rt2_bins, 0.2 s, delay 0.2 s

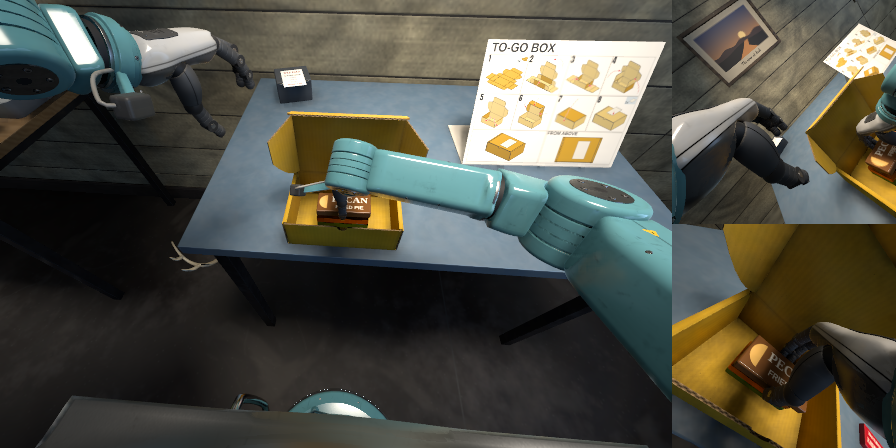R 543 15 868, -1 -1 -100, 100 -2 -1, 51, tips 15 12 124, 21 78 125, 4 79 125. L 516 186 1110, 35 -20 -91, -85 34 -40, 71, tips 15 -4 125, 21 -90 125, 4 -90 125. Base. Head 4 54. Camera 153 5 1324, 59 4 -81, 7 -100 0

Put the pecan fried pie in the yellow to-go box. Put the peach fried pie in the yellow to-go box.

0 128 128 127 128 128 128 158 128 128 128 128 128 128 128 128 128 128 129 129 128 128 128 67 128 128 128 128 128 128 128 128 128 128 128 128 128 128
